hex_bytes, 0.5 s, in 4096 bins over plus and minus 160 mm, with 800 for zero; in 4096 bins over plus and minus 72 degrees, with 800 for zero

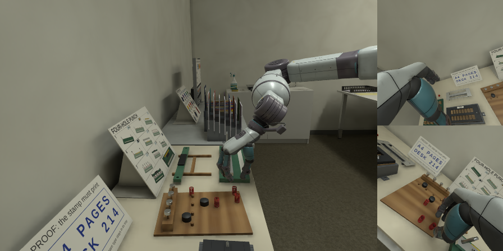R 150 395 761, -1 100 0, -100 -1 -5, 25, tips 21 35 153, 34 80 155, 9 80 155. L 110 -110 402, 0 100 0, 98 0 20, 119, tips 22 14 152, 30 -130 154, 6 -130 154. Camera 479, -1 26 96, 100 4 0

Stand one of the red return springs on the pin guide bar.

8038278C8800800800C928008008008008008008008008007FF800800800800800000800800800800800800800800800
